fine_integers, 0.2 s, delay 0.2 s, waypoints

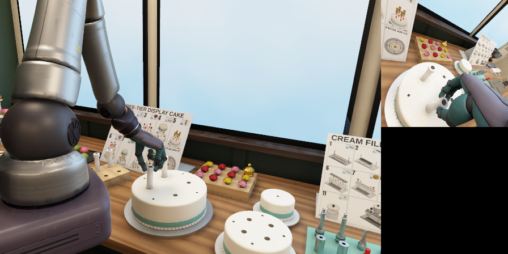R 386 221 972, 0 1 -100, 97 -26 0, 16, tips 15 31 124, 24 62 125, 6 63 125, -10 43 56, -22 42 51. Base. Camera -14 -501 1343, 59 76 -28, 80 -60 4
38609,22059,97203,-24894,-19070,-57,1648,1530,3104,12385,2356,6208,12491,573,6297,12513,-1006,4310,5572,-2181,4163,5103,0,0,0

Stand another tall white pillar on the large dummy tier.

38598,22039,97208,-24887,-19076,-44,1526,1544,3047,12387,2362,6264,12495,618,6355,12525,-1037,4255,5586,-2112,4079,5173,-38,24,-1
